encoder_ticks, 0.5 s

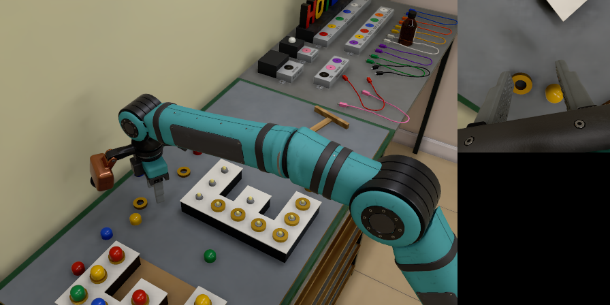R joints -4 33 67 0 80 -60, 972 62 73, -1 0 -100, -90 44 1, 50. Camera 309 613 927, 46 -59 -66, -80 -60 -2
2004,2424,2808,2048,2961,1364,50

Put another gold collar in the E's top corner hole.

1992,2488,2739,2049,2962,1375,50
